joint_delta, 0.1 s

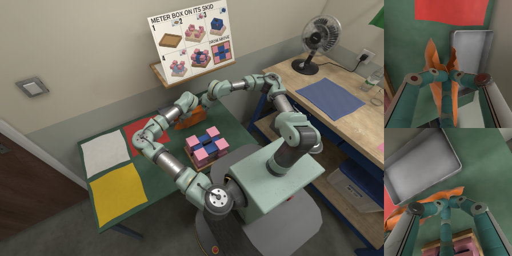R joints 94 25 -91 101 101 -101 -102, 584 -85 158, 41 0 -91, -79 -50 -36, 0, tips 0 -7 145, 8 4 145, -8 -1 144. L joints 90 25 -85 101 -148 108 71, 584 81 156, 41 0 -91, 79 50 36, 1, tips 0 10 144, 7 -4 141, -4 -5 145. Torso joints 324. Base. Camera -51 368 993, 51 -29 -81, -50 -87 0

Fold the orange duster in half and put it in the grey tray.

R472502497498419522497525t500522485i471484475m528489477 L490498472492472438539516t500479486i481511485m526518476 T499 B500500500
